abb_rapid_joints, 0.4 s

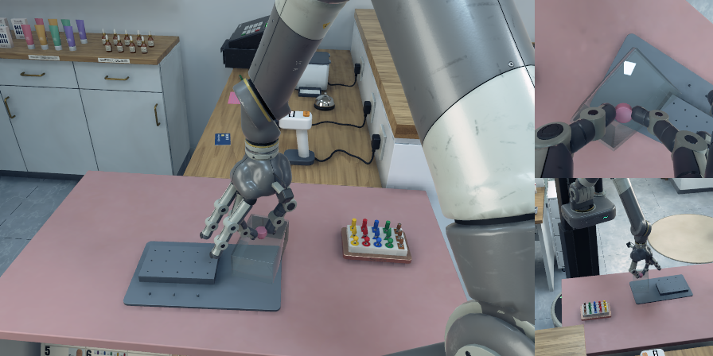R joints -10 36 0 106 -11 43 -102, 584 96 136, 1 0 -100, -19 98 0, 17, tips 0 -22 175, 30 107 170, 0 18 177, -30 106 171. Torso joints 828. Base. Camera -74 253 697, 81 -21 -55, -24 -97 1
MoveAbsJ [-10.2,36.5,0.2,106.3,-11.3,42.8,-101.6], vmax, fine, tool0;
g_MoveTo 16.8;
Set_thumb [0.0,-21.6,175.0];
Set_index [30.3,106.5,170.5];
Set_middle [0.0,18.5,177.0];
Set_ring [-30.3,106.4,171.3];
Set_torso [828.3];
Set_base [0.0,0.0,0.0];

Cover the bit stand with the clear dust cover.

MoveAbsJ [-8.0,34.2,-4.0,106.3,-9.0,46.0,-94.0], vmax, fine, tool0;
g_MoveTo 1.9;
Set_thumb [0.0,-8.3,170.1];
Set_index [30.3,98.5,174.5];
Set_middle [0.0,0.3,169.9];
Set_ring [-30.3,99.7,174.4];
